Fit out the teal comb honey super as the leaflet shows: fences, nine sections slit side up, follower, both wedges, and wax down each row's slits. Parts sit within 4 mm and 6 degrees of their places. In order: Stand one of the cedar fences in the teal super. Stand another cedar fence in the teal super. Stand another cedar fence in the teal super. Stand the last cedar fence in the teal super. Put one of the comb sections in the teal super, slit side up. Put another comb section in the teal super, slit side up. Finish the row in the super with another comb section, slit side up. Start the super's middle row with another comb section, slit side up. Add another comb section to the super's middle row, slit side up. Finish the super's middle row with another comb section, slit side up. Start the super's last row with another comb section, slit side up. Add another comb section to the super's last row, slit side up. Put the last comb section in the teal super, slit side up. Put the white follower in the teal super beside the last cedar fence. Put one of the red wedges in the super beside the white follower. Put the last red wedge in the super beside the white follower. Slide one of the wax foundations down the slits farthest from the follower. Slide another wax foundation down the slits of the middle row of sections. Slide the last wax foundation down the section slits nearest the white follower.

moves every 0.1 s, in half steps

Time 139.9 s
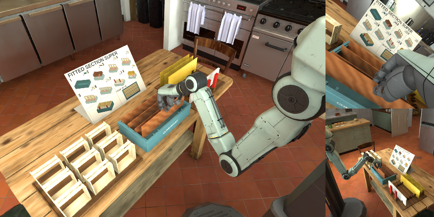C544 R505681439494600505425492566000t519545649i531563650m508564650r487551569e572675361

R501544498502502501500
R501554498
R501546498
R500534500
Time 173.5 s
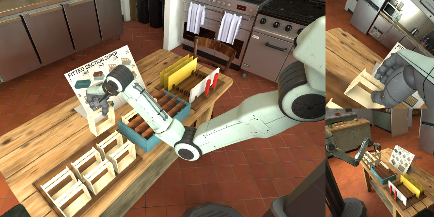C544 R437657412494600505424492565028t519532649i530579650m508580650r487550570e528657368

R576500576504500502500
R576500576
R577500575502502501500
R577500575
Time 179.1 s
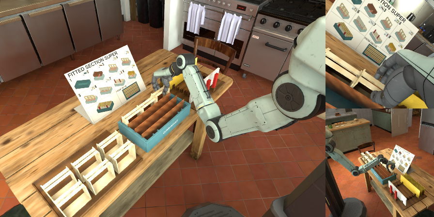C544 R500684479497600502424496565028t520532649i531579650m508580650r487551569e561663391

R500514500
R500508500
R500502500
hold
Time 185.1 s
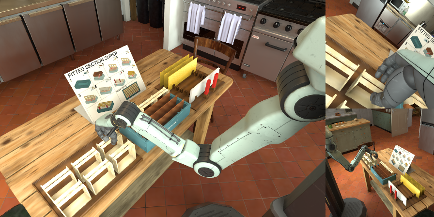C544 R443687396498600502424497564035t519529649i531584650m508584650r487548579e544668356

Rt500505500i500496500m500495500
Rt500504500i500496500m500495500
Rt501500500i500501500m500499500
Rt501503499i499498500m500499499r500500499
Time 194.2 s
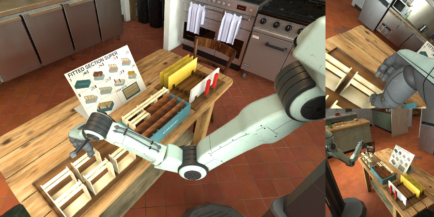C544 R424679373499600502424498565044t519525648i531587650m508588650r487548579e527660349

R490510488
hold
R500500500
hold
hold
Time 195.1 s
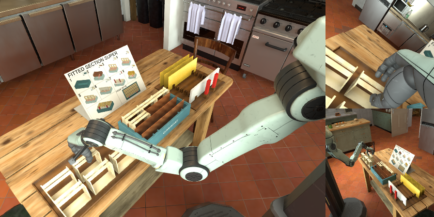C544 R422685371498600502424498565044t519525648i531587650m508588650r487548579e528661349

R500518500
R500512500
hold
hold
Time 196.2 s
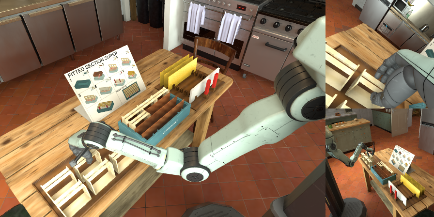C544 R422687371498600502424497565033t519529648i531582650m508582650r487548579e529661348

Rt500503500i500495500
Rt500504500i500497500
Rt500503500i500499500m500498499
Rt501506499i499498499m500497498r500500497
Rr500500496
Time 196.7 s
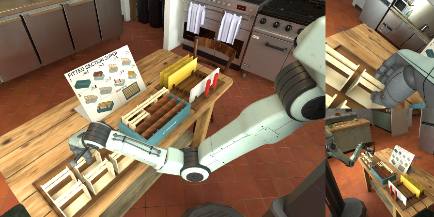C544 R422687371498600502424497565029t519530649i531579650m508579650r487548579e529661348

Rt501508498i499496499m500495499
Rr500500496
hold
R500498500t500507499r500500497
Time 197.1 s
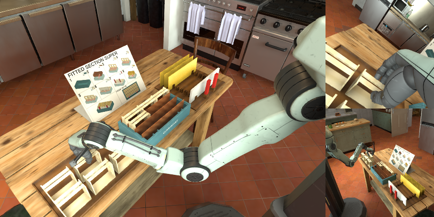C544 R422687371498600502424497565028t520531649i530579650m508578650r487548574e529661348

R500486500r500501497
R500470500
R502448501
R502426501r500502498
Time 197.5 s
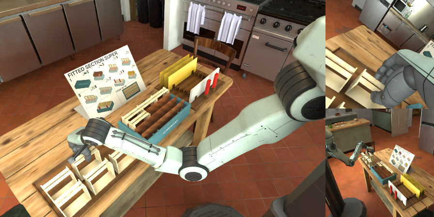C544 R422681372498600502424497565028t520531649i530578650m508578650r487549571e528660349

R505410507
R516404517
R535420538
R554442557
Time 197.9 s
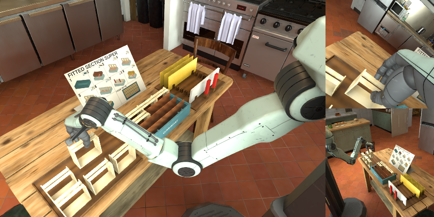C544 R425663374497600502424497565028t520531649i530578650m508578650r487551569e522656351

R567466572502500501500
R573486577
R575498578502500501500
R573500577503502504500
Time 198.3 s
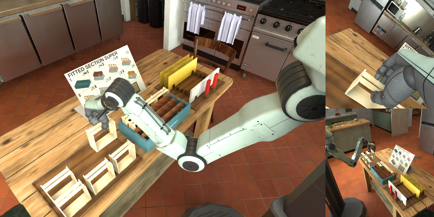C544 R439657390496600503424495564028t520531649i530578650m508578650r487551569e530661358

R573500577504502504500
R575500578
R575500578504500502500
R573502577504500502500
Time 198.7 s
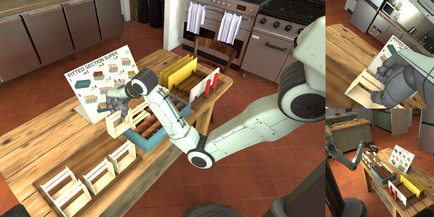C544 R455657407493600505424491565028t520531649i530578650m508578650r487551569e541665365

R573500577504500502500
R574500575503500504500
R573500577504502504500
R573500577
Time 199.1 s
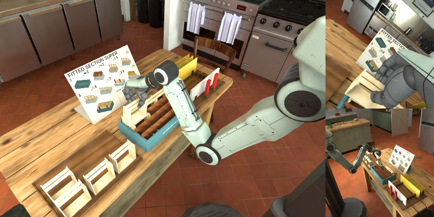C544 R473657426489599508425487565028t520531649i530578650m508578650r487551569e551668370

R574500575504500502500
R572502575503500504500
R567502572504502502500t499507498i500497499
R558504563
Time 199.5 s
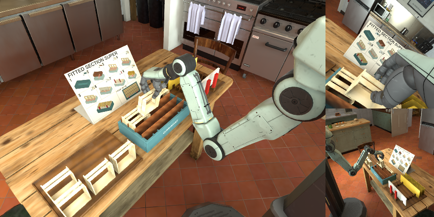C544 R489657443487599510425484564028t519531649i530578650m508578650r487551569e558669376

R541510543
R523516525
R510512512
hold
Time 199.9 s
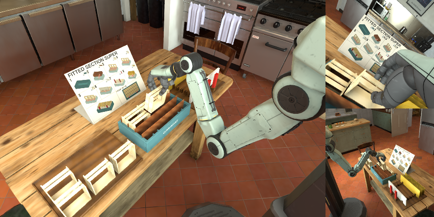C544 R495660449488599510425484565028t519531648i531578650m508578650r487551569e562669377

hold
R501500498
hold
R496504498503500499500
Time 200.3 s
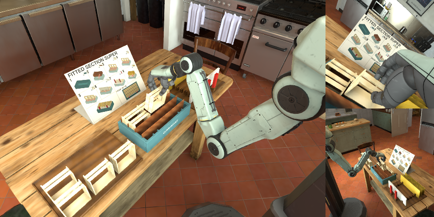C544 R495660449488599511425484565028t519531648i531578650m508578650r487551569e562669377

R493510496506500496500
R492514498
R494514499
R497512501
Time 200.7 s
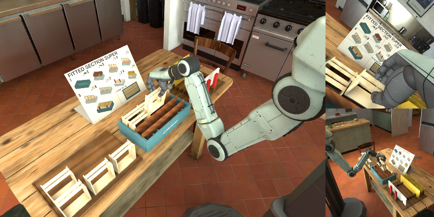C544 R494663449490599513425483564028t519531648i531578650m508578650r487551569e562670375

R499510502
R503506499
R506504496
R507500495
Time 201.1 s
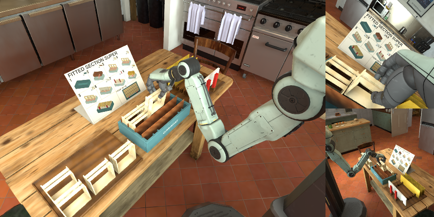C544 R494664449489599513425483564028t519531648i531578650m508578650r487551569e563670374

R505500494
R500502500497500496500
R493506505495500493500t501508499i500498500
R489508508493500492500
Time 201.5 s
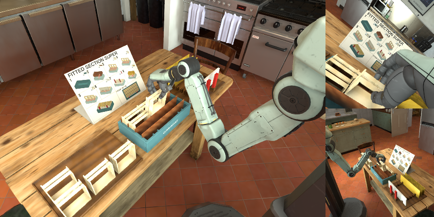C544 R494665449492599512425486564028t519531648i531578650m508578650r487551569e562670375

R489508508493500492500
R495504506494500495500
hold
R500500500500500500500
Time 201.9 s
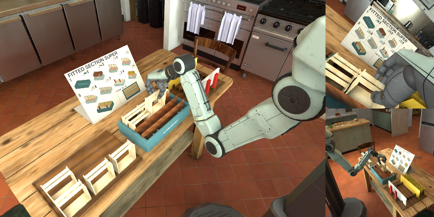C544 R493666450496600507424492565028t519531649i531578650m508578650r487551569e559668378

hold
hold
R495508506493500496500
R487518512486498493500
R488532510
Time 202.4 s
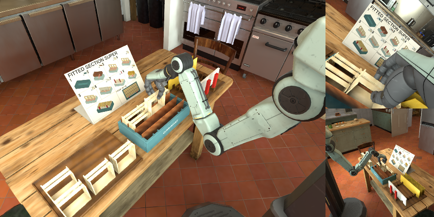C544 R492668451498600502424497565028t519531649i531578650m508578650r487551569e557667380

R496548503497500496500
R500554496t501507498r500500501
R500554496
R498546499
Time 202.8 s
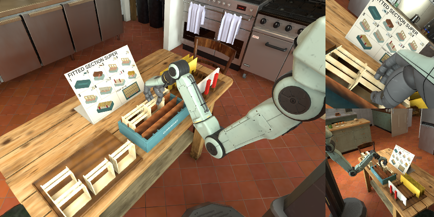C544 R491679451500600501424500565028t519531648i531578650m508578650r487551570e560669376

R498538499
R498524499
R499514497
Rr500500499
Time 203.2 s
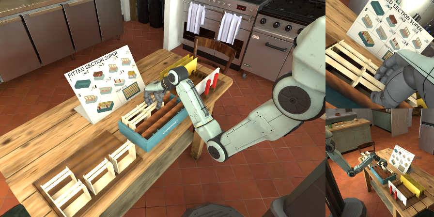C544 R491685451500600501424499565028t519531648i531578650m508578650r487551570e562670374

hold
hold
R502500496t500504500i500498500m500498499
Rt500501500i500499500m500499500r500500501
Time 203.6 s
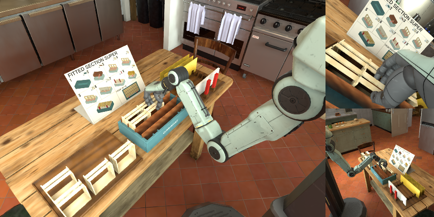C544 R491686450500600501424499565028t519531649i531579650m508578650r487551569e562670374

Rt500499500i500501500m500501500
R501500498
Rt500499500i500501500m500501500
Rt500499500i500502500m500501500
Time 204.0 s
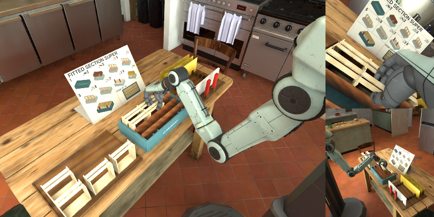C544 R491686450500600501424499565031t519529649i531580650m508580651r487551570e562670373

Rt500496500i500505500m500505500
R500498500t501500500i500502500m500502500r500499503
R500486500t500497500i500504500m500505500
R497474496t500495500i500505500m500506499r500498505
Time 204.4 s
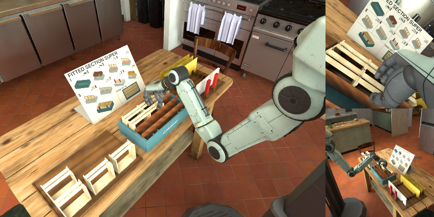C544 R491684450500600501424499565036t519528649i531583650m508583651r487550572e562670374

R481466479t500496500m500505499r500499505
R462466456t500499500r500499505
R444478438r500500504
R434490426
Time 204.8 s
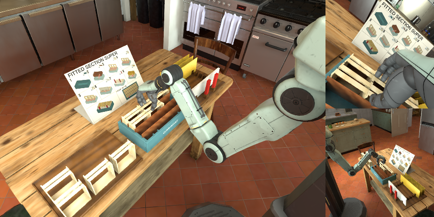C544 R482678439500600501424499565044t519524649i531588650m508588650r487549579e558669373

R432498421499500502500
R432500421
R432500421
R431498420
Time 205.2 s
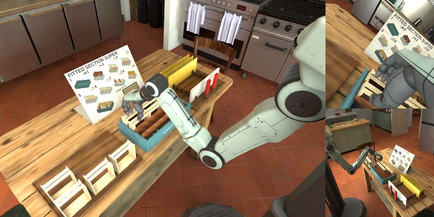C544 R467678422499600501424499565044t519525649i531588650m508588650r487549579e553670366

R431500420
R431500423
R432498423
R432498421
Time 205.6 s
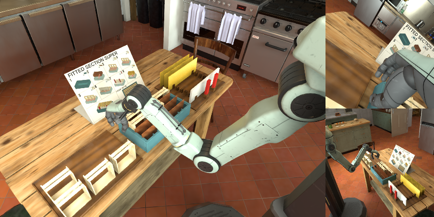C544 R452678404500600501424499565044t519525649i531588650m508588650r487549579e545668361

R432500421
R431500420
R431500420
R432498423501500503500
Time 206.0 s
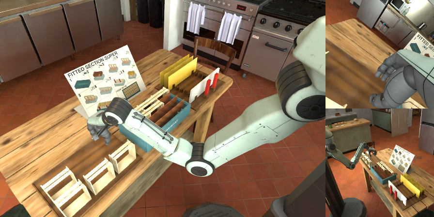C544 R436678387499600501424499565044t519525649i531588650m508588650r487549579e536665355

R432498421
R432500421
R431500420
R431498420
